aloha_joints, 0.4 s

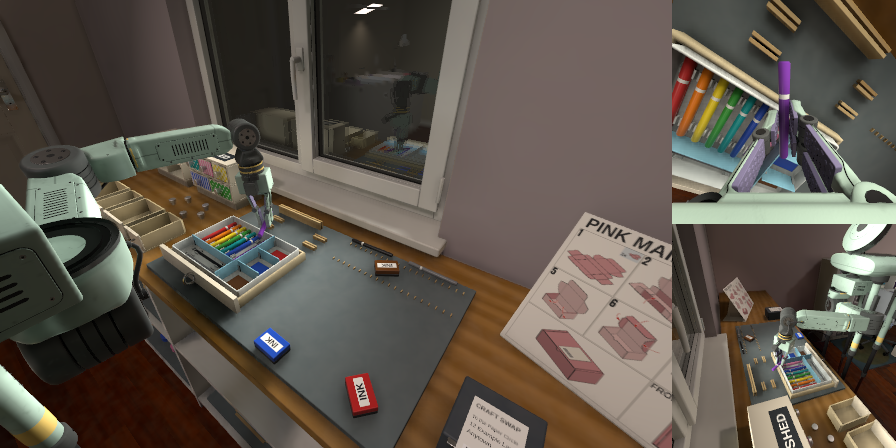R joints -80 100 86 101 77 87 -56, 684 230 98, 6 -7 -100, 57 -82 9, 13. Torso joints 584. Base. Camera 207 -396 563, 67 51 -54, 61 -79 0
[-1.399, 1.742, 1.509, 1.755, 1.344, 1.519, -0.970, 0.11, 0.584, 0.000, 0.000, 0.000]

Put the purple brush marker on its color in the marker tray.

[-1.507, 1.741, 1.486, 1.935, 1.366, 1.578, -0.550, 0.07, 0.584, 0.000, 0.000, 0.000]
